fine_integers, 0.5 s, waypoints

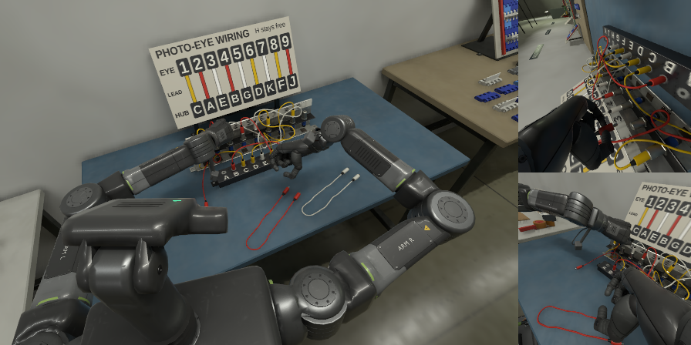R 434 -269 163, -27 38 -88, 82 57 0, 10, tips 18 29 106, 18 65 107, 6 43 74, -10 41 66, -21 39 60. L 678 -99 166, 84 28 -47, -30 95 3, 2, tips 19 -34 107, 19 -57 109, 7 -45 62, -10 -43 56, -22 -42 51. Base. Camera -99 -124 785, 67 -10 -74, -21 -98 -6
43397,-26932,16337,-12455,-23894,-3117,951,1799,2948,10620,1773,6467,10746,608,4331,7380,-989,4052,6619,-2146,3865,5956,67845,-9859,16620,-2885,20485,2196,166,1861,-3407,10664,1903,-5661,10887,654,-4486,6237,-1020,-4293,5588,-2186,-4165,5059,0,0,0

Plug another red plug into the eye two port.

43401,-26836,16380,-12454,-23897,-3111,988,1785,2890,10612,1746,6423,10747,577,4333,7422,-1004,4077,6537,-2121,3863,5966,71958,-8601,14057,-3625,19479,1972,0,2060,-5102,9667,2186,-4108,9776,655,-4470,6189,-1027,-4356,5532,-2115,-4086,5118,-23,76,3
